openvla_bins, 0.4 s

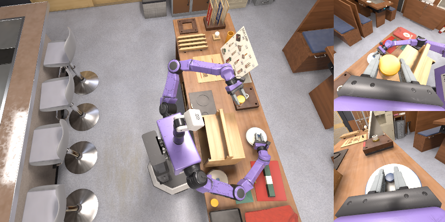R 707 187 1569, 12 -72 69, 99 8 -8, 26. L 465 -68 1273, 51 84 20, -81 54 -21, 52. Base. Camera 1602, -4 -41 -91

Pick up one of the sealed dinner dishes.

122 129 97 128 128 128 39 128 128 128 128 128 128 109 128 128 128
